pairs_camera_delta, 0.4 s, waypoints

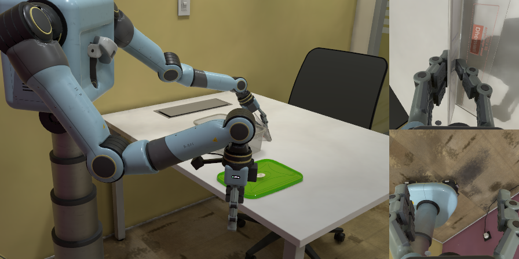R 92 207 988, -3 94 35, -14 34 -93, 104. L 302 -13 1812, 54 76 36, -83 55 9, 4. Camera 647, 2 -94 -35

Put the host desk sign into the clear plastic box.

R: position x=+0 y=-1 z=+1 | L: position x=-17 y=-80 z=-54 rotation rx=-0.8 ry=-5.9 rz=-0.5 grip=-4
